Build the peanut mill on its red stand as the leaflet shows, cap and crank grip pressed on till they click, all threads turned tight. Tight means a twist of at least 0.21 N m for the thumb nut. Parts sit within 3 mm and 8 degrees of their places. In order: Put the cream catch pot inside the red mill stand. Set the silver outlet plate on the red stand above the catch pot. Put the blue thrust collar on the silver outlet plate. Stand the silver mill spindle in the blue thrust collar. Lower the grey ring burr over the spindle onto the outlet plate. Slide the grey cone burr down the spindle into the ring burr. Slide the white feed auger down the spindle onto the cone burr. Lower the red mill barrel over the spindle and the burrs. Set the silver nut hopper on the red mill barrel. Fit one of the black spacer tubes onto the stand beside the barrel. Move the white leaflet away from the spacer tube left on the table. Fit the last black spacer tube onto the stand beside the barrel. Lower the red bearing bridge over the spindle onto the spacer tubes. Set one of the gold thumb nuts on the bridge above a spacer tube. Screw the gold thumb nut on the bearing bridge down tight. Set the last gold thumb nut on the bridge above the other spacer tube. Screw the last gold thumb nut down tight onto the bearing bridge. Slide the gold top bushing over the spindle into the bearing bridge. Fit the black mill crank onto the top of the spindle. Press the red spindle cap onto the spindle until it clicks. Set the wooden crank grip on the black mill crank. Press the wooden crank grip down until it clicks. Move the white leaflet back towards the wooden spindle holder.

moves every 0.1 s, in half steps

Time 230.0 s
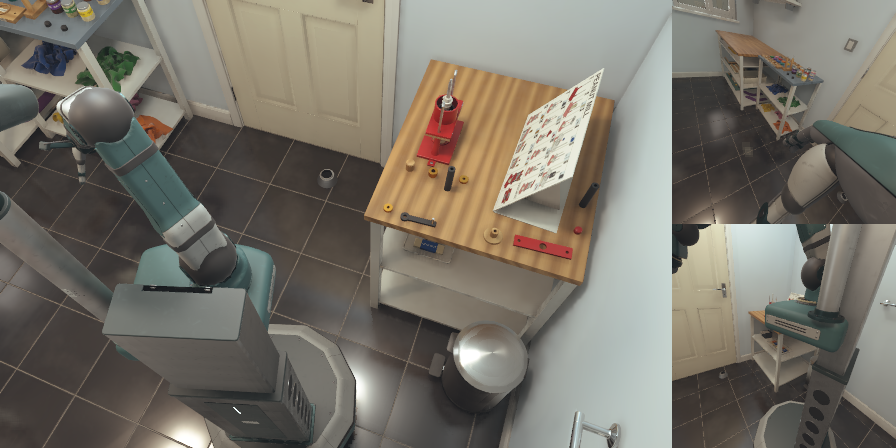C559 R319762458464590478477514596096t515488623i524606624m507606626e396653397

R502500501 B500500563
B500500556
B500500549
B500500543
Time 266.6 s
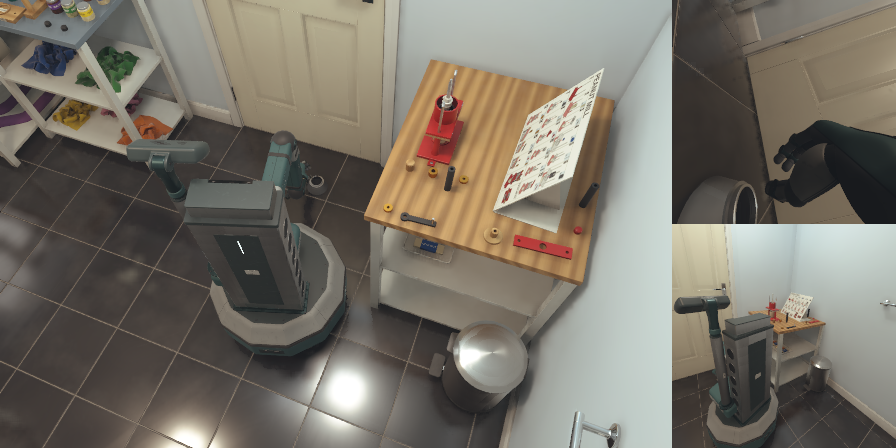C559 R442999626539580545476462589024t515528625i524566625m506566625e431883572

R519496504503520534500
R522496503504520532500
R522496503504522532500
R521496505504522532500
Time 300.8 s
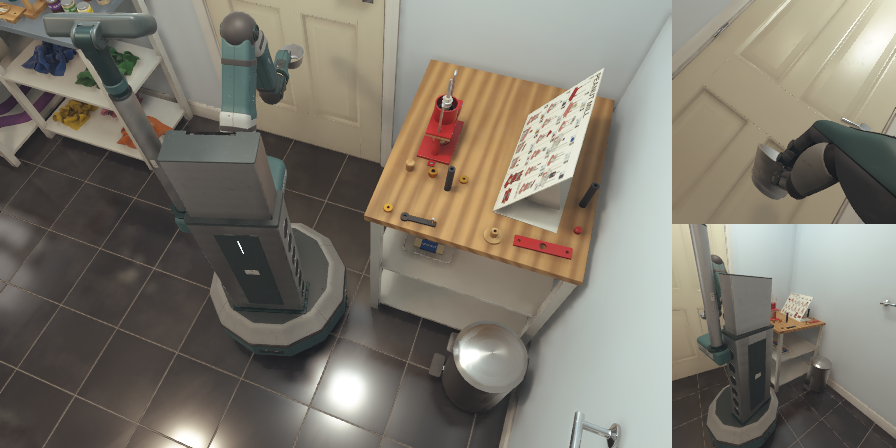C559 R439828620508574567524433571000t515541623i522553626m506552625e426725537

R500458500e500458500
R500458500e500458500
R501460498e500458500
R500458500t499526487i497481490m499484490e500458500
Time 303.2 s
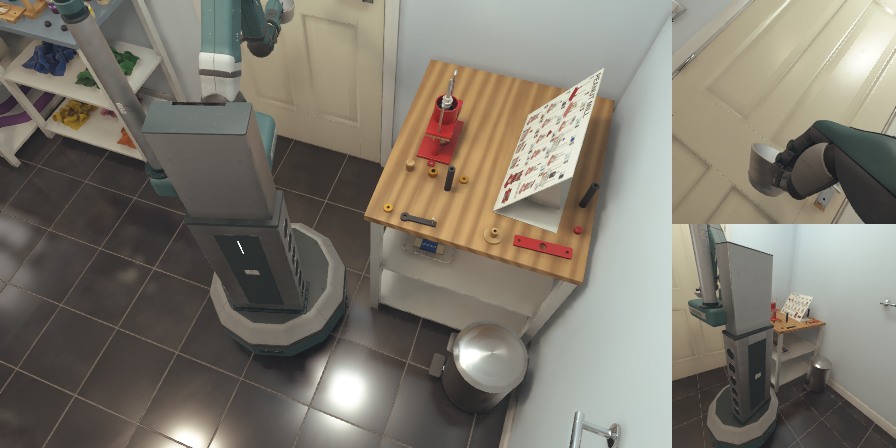C559 R439778620508574567524433571000t512540623i523552625m506554626e426675538

R500482500i497485492e501480508
R500490500e500490503
Ri497482490
Ri500478488m499483489
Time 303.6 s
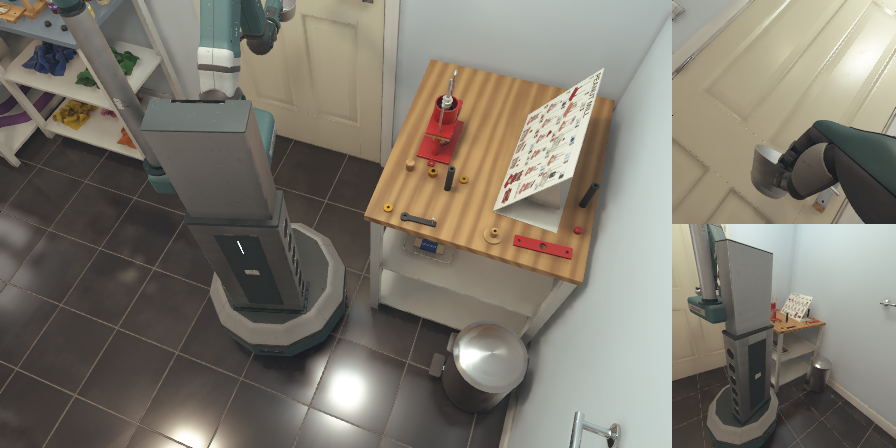C559 R439776620508574567524433571000t512540623i521552625m506553625e426672539

Rt507527488i499479489
Ri497486493
Rt507528487i497488494m498482488
R512496494500504500500t508529486i496490495
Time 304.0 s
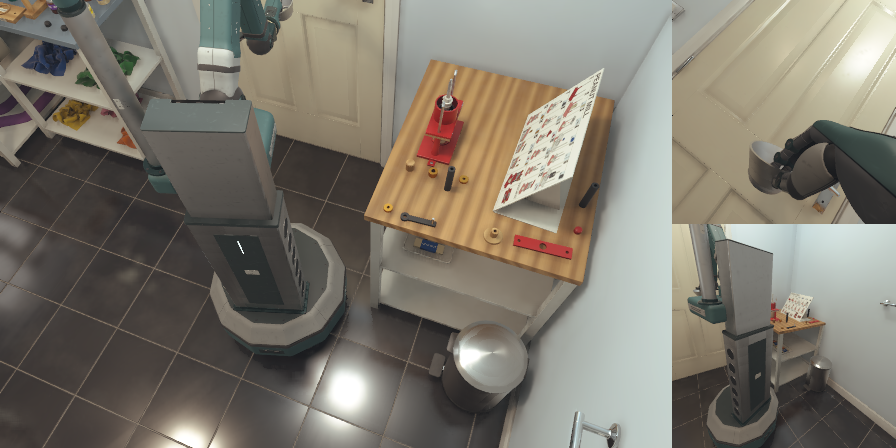C559 R439776620508574567524433571000t512539624i525549624m507553625e426672539

R535492485500508500500i496492496m498481487
R560488474500514500500
R580484463500520500500i497486494
R591482459500522500500
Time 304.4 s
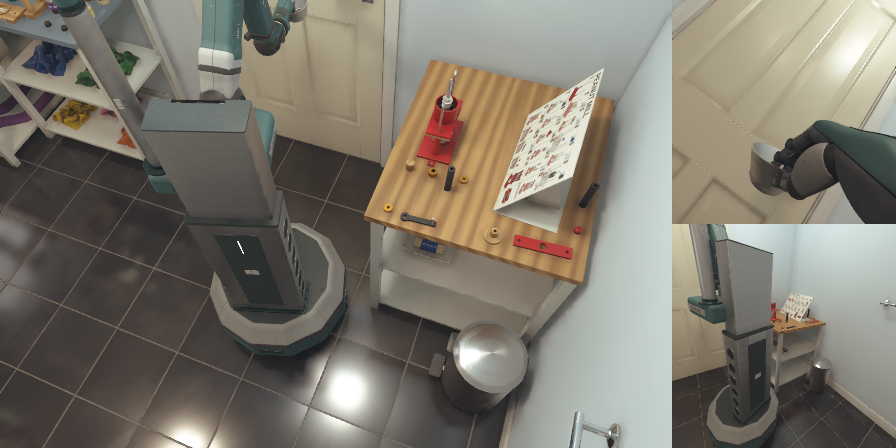C559 R452774615515574566531434568000t512539624i527549624m506553625e430670536

R593482455501524498500t508528487i495489495m498482488
R594482454501524498500t509529486i495494497m498481488
R594482451500524500500t510530486
R593482445500524500500i495489494
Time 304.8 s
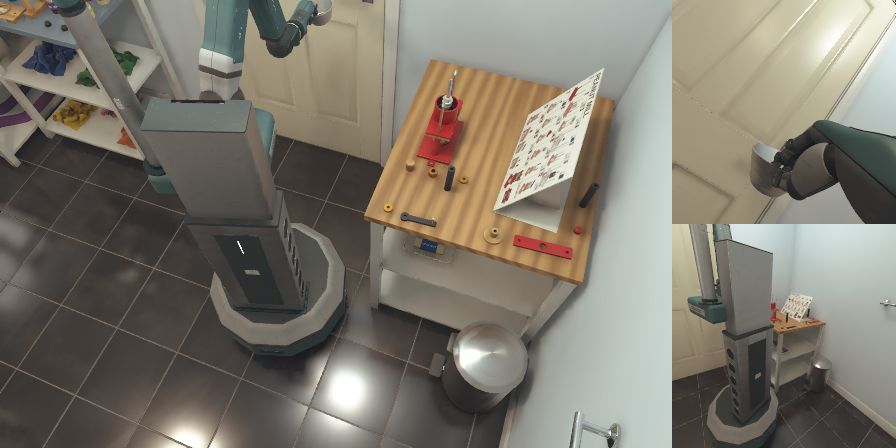C559 R470770605525574562542434562000t513540623i525552625m507553625e435667529

R590482442500524500500
R590484439500524500500t509528487i495485493
R588486438500524500500i496484492
R588490438500524497500
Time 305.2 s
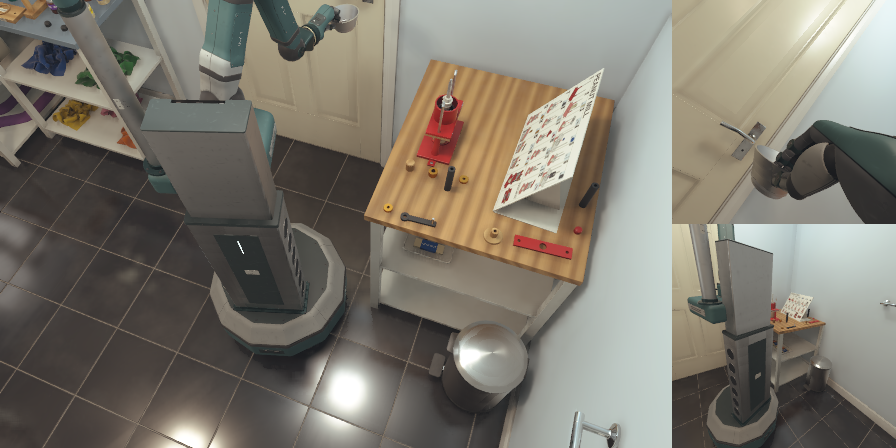C559 R488767593535574557552434554000t513540623i523552625m507552625e439665522

R588492438500524497500i496482491m498482488
R588496438500524500500
R589496436500526500500t509528486i496484492
R589496436500524500500t510529486i495486493
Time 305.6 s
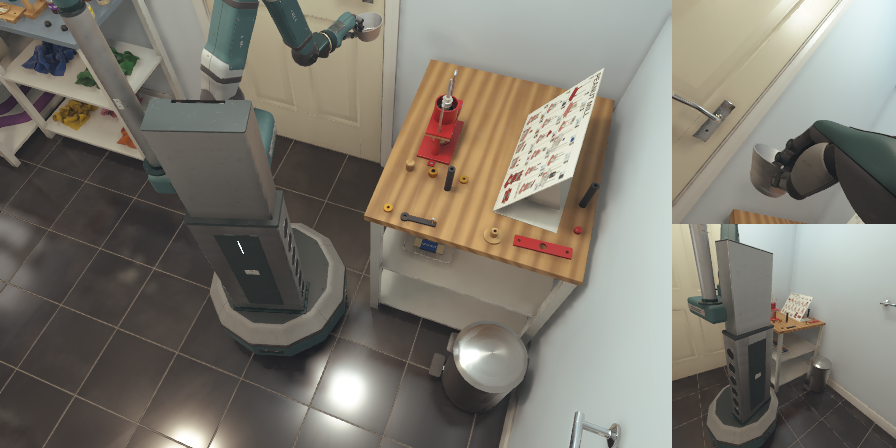C559 R503767582543574552559434546000t513539624i524551625m506552625e443665517

R589494436498524499500
R589490436498524499500i497483491m499483489
R588486438501524498500
R587484436501522498500i497481490m499485490
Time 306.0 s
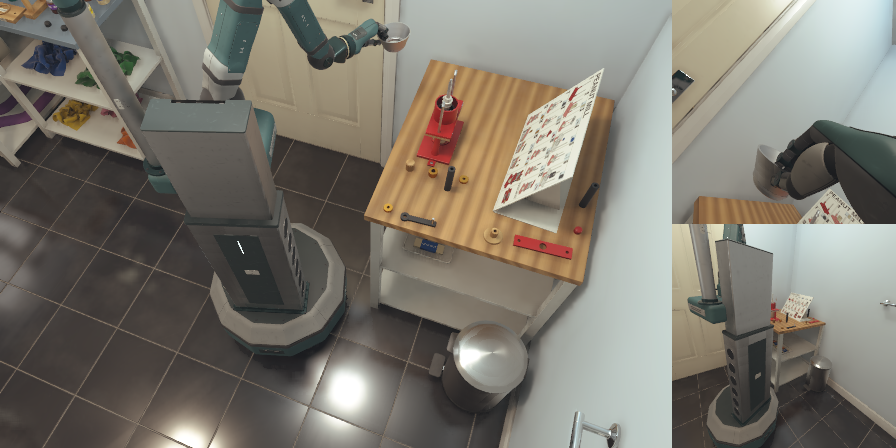C559 R523765568552574543566434534000t514539624i521552625m505551625e448665512

R585484432500522500500
R582482429498522499500i497482491m500486491
R579480426498522499500i496485493m499484490
R576480424500522500500
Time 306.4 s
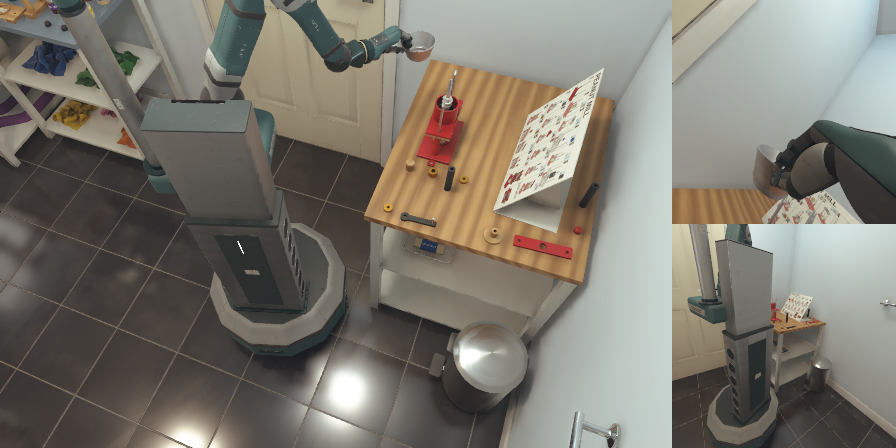C559 R539761555557574535571434525000t515539624i521553625m505551625e451665507

R574480423500520500500i497482491m500486491
R573478422500520497500t507529486i498478489m500488492
R568478421500520497500t503528486i498478488
R561482428500518500500t500528487i496480490
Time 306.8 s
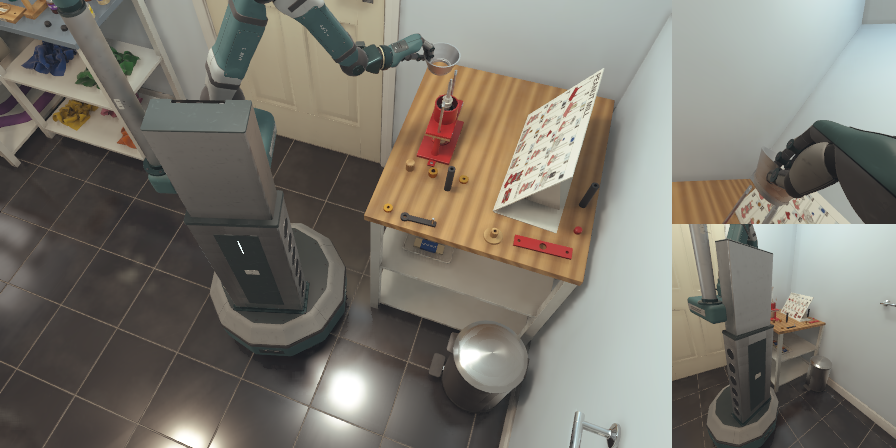C559 R552758541561574528573434516000t521539624i523553625m505549623e453665502

R549484441500514500500i495482491m500491494
R531492460
R514502480498504499500t498530486i494485493
R505508493t498530485i494488494m500488493
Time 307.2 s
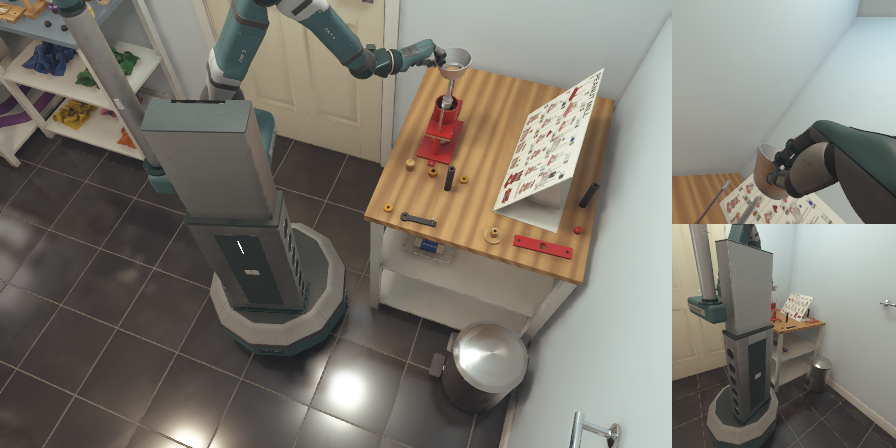C559 R559757533563574523574434511000t519539624i522553625m505550624e455666500

R501508498i495485493
Rt499527487i497478489m500490495
Rt497527487i495482491m500490494
Rt497529486i494486493m500488492
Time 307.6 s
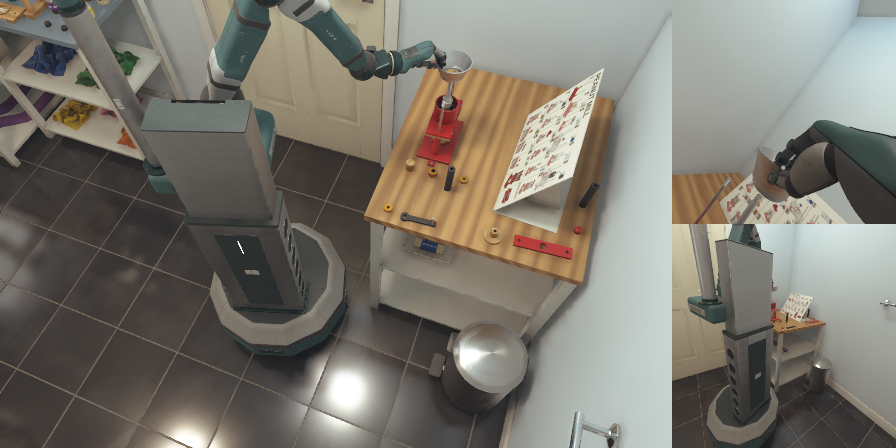C559 R559757533563574523574434511000t518539624i522553625m503550624e456666500

Ri496483491m501490494
Ri496480490
R500506500504502501500t498528486i496481490m499488493
R503518500512504504500t497528486i496482491m501490494
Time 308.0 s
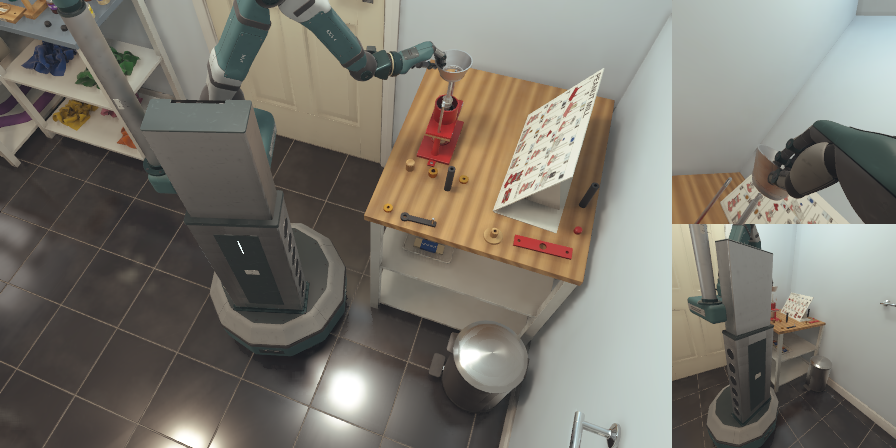C559 R559758533563574525575434509000t519539624i524552625m506551625e456666500

R504532498515504506500i495484492m500488492
R504542498511504505500i496483492m498485491
R501548498506502502500i496481491
R500550500t499527487i497480490
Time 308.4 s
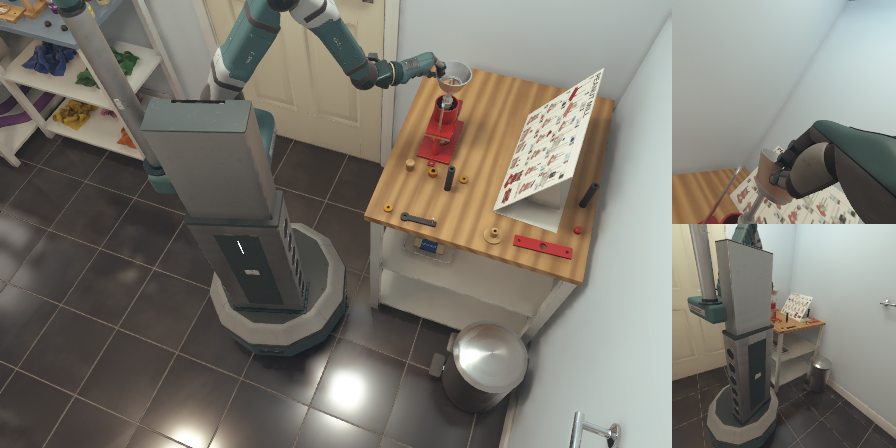C559 R559767532561574529577436503000t517539624i522553625m505550624e462670502

R500552500t499527487i497479489m500489494
R499552502i496484492
R498550499t499529486i496486493m501490494
R498546499m504493496
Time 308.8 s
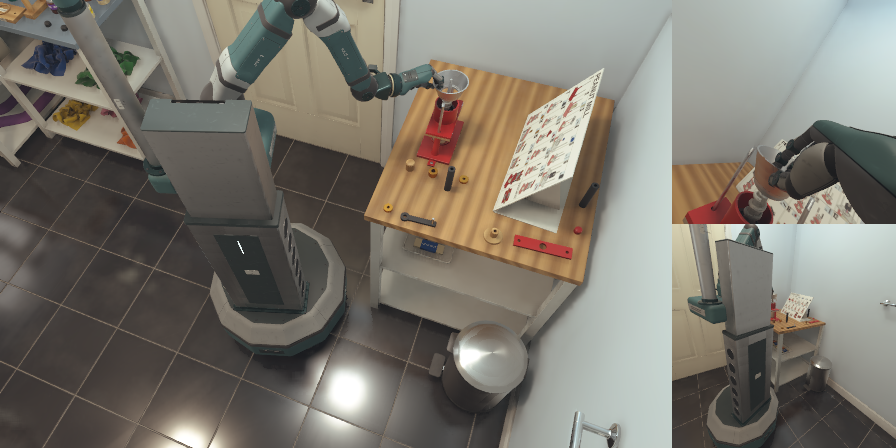C559 R559778532561574529576436503000t516538624i524551625m502551625e470677504

R500536500
R500522500t498530486m502489494
R500510500t498529486m500485491
R498506499
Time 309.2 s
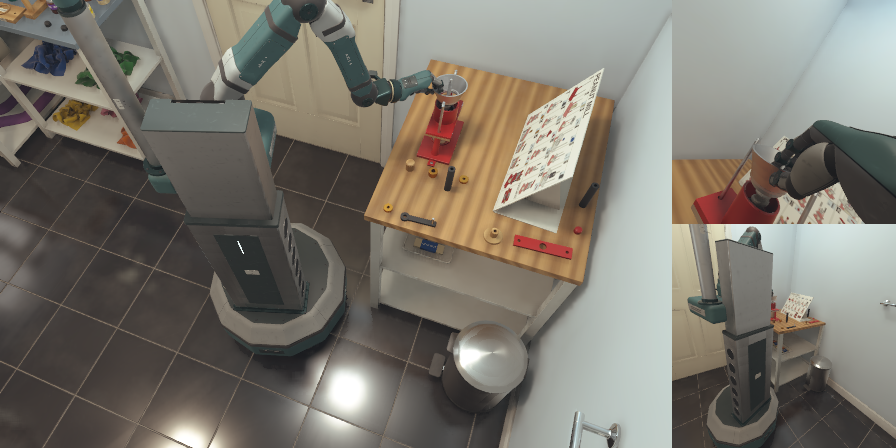C559 R560782533561574529576436503000t516539624i524551625m504553626e474680505

R500504500
Rm501486492
hold
Rm500485491
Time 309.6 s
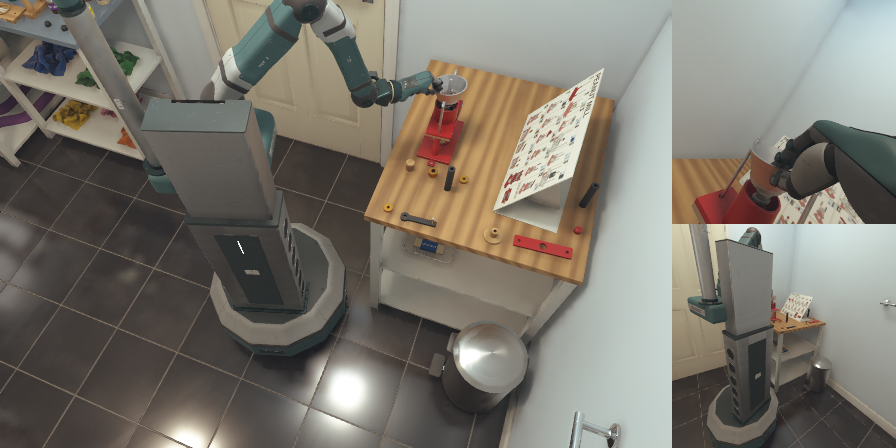C559 R560783533561574529576436503000t515539624i524550625m509553625e475681505

Rt499528487m495482489
R500500497505502503500
R499500494513504506500t501528487m500485491
R499502492519506508500
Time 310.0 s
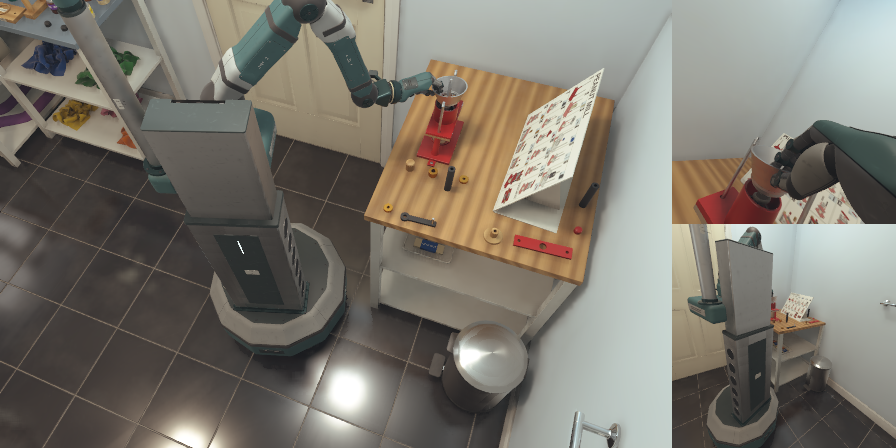C559 R559783532560574531578437500000t514539624i524550625m506553626e474681505

R499504492519506508500
R500504493513504506500
Rt503529486m502487492
hold
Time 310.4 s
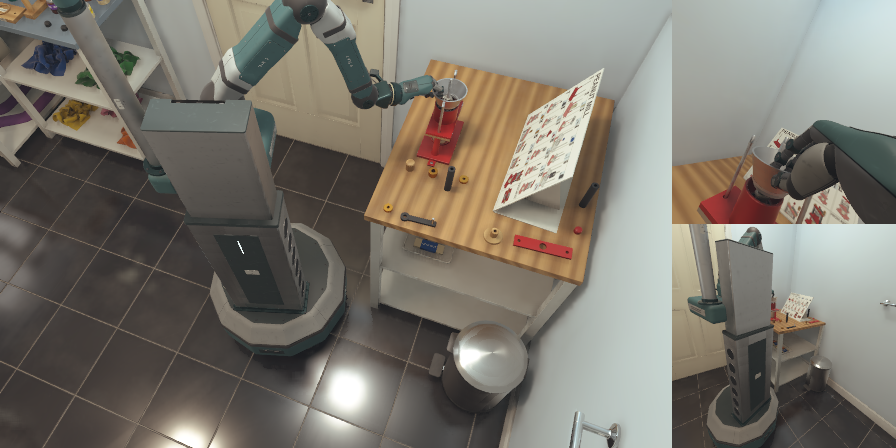C559 R559784531558574535581441491000t513539624i524550625m503553626e475681504

hold
R499502504
R500506510
hold
hold
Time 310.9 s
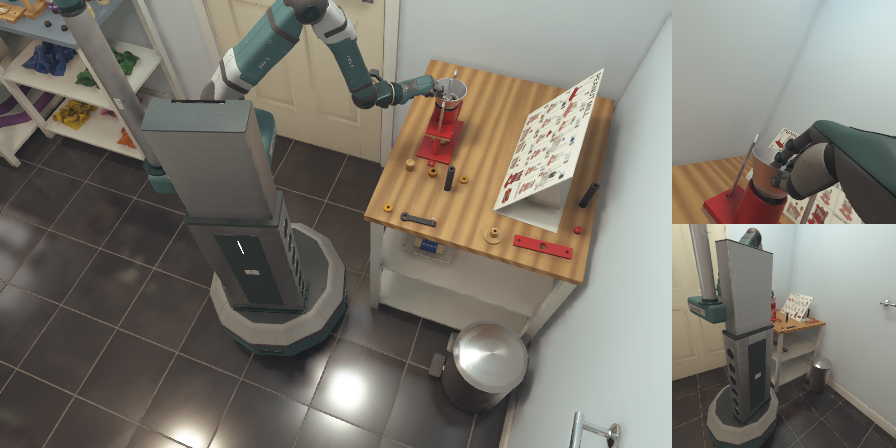C559 R559784532557574536581441492000t513539624i524550625m503553625e475682505

hold
R500502500
R500508500
R500510500t504529486i495485492
R500510500
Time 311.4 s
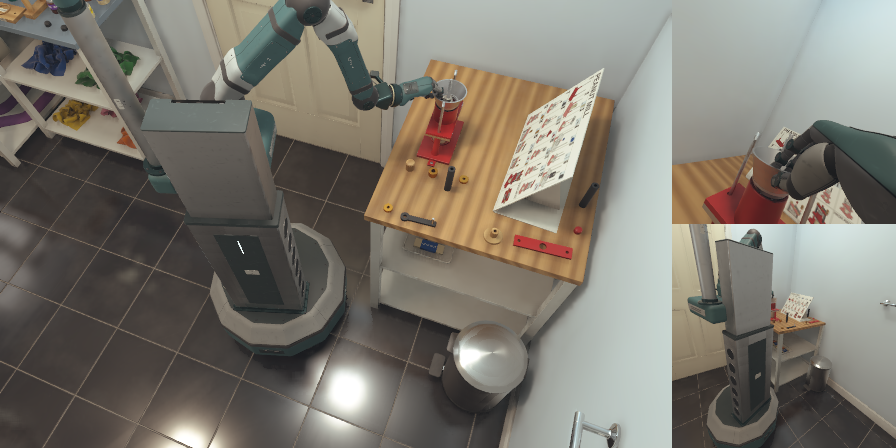C559 R560786532557574536581441492000t513539624i523551625m503553625e476682505

R500510500
R500508500i496483491
R500506500
hold
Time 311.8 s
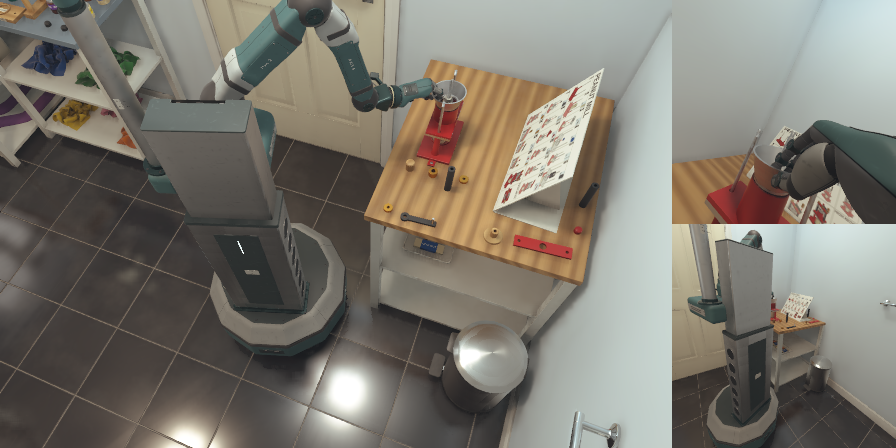C559 R559787532557574536581441492000t512539624i523550624m503553625e477684505

hold
hold
R499500502500500500500
hold
R498500503
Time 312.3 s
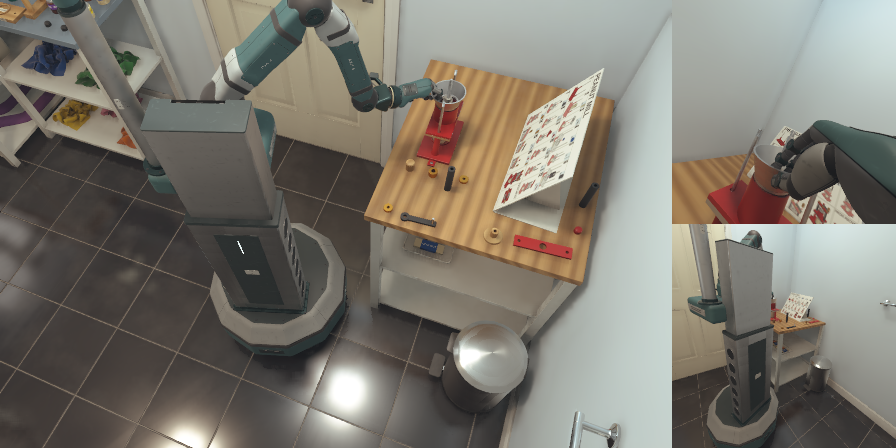C559 R559788533557574536581441492000t512539624i523550624m503553625e477684505

R498500503
hold
hold
hold
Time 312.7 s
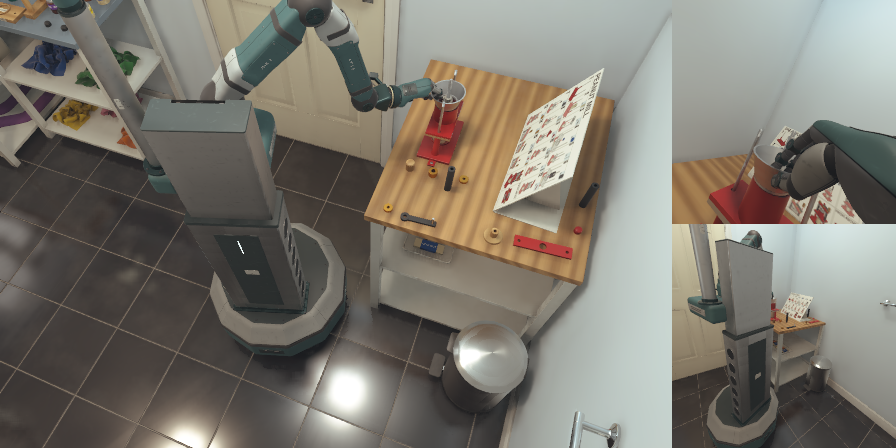C559 R559788533557574536581441492000t512539624i523550624m503553625e477684505

R497496500
R496496502500500500500t504522491i497487494m502488494
Rt501508497i499496498m501496498
Rt500499500i500501500m500501500
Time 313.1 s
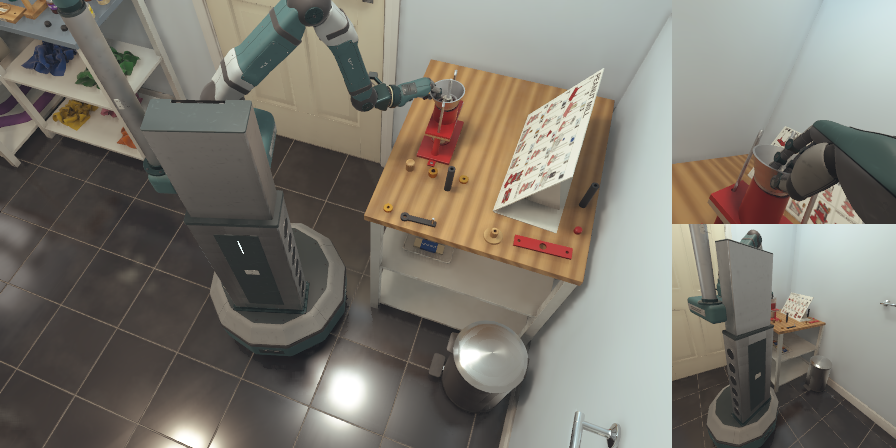C559 R559787533557574536581441492000t513537624i525550624m503552625e477683505

Rt500498500i499504500m499504500
Rt500496500i500505500m499505500
Rt501488500i500514501m499514500
Rt502490500i500517500m501512500
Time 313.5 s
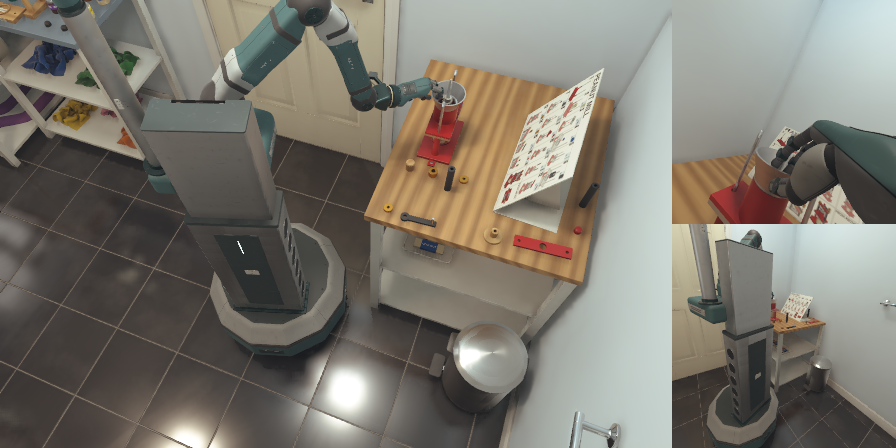C559 R558787533557574536581441492017t513530624i524561625m502562625e477683505

Rt502494500i499512500m503508500
Ri499504500
Rm503500500
Ri500498500m502500500
Ri500499500
